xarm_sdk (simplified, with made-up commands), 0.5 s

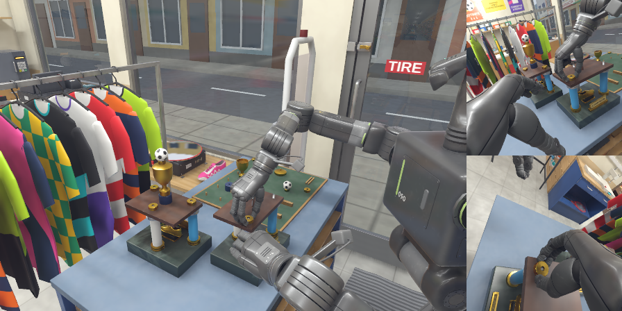R 496 -29 1101, 0 0 -100, 83 55 0, 18, tips 13 30 124, 23 63 125, 6 64 124, -10 43 56, -22 42 51. L 475 174 1138, -10 -56 -82, -64 67 -38, 96, tips 15 12 123, 21 -106 124, 4 -106 125, -13 -107 122, -28 -104 102. Base. Camera 563 691 1606, -3 -91 -40, -100 3 0
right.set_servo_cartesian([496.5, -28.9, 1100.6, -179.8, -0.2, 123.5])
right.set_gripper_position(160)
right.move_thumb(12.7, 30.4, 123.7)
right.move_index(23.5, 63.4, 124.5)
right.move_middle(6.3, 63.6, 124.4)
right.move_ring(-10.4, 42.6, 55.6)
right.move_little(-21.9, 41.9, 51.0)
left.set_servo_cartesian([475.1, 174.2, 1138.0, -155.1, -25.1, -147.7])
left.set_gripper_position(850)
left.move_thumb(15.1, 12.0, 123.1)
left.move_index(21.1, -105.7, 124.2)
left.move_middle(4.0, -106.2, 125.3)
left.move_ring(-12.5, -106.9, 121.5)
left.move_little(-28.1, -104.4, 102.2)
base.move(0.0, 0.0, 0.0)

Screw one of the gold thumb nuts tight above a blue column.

right.set_servo_cartesian([497.6, -27.8, 1101.4, -180.1, 0.0, 100.9])
right.set_gripper_position(22)
right.move_thumb(20.7, 51.5, 116.7)
right.move_index(22.6, 55.9, 122.7)
right.move_middle(5.3, 55.4, 121.3)
right.move_ring(-10.8, 43.0, 55.2)
right.move_little(-21.5, 41.8, 51.0)
left.set_servo_cartesian([475.4, 174.2, 1137.9, -155.1, -25.1, -147.7])
base.move(0.0, -0.1, 0.0)
